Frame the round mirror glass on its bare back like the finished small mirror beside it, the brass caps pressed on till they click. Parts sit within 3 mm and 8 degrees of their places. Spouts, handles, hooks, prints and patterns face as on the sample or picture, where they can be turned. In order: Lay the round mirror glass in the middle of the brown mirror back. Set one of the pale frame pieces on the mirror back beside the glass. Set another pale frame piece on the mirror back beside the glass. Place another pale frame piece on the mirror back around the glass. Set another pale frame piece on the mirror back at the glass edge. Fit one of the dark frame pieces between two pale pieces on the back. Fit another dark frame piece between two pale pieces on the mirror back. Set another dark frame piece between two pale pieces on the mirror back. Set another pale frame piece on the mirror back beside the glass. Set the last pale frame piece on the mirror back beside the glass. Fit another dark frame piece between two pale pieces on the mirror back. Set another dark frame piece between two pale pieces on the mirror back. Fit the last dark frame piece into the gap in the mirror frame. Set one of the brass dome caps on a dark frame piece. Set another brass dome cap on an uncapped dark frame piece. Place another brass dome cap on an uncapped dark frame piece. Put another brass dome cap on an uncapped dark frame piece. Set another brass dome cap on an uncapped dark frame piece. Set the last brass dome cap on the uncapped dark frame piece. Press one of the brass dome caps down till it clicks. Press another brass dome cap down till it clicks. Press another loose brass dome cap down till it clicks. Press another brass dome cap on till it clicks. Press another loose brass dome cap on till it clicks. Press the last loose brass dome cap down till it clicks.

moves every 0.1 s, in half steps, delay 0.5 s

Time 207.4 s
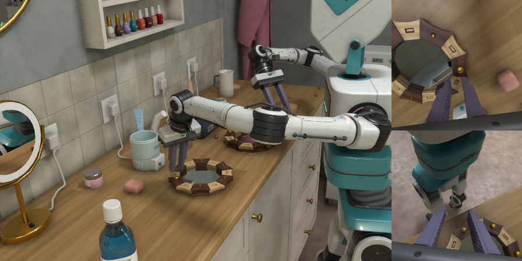C523 R577651625530576443411500454047e622615698 L474666555487595528413502450023e537603483

L549500590505514503500
L552502590503514502500
L554504591503514502500
L552506590503514502500
L549508590505516503500
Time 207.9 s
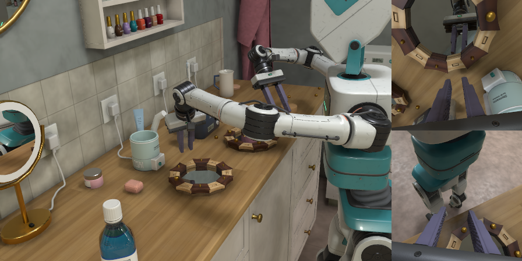C523 R577651625530576443411500454047e622615698 L483662583496590542405510469023e534605495

L545510593508520503500
L543512596511522505500
L541514599517524506500
L538516597520526506500
L532516591520528506500
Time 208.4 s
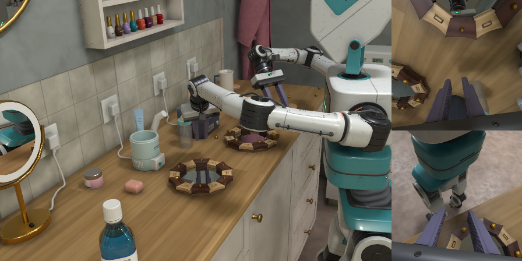C523 R577651625530576443411500454047e622615698 L497663608500589545402508483023e534605510

L527516584520526506500
L520514565516520505500
L512510541510512504500
L506502520506506502500
L501500506
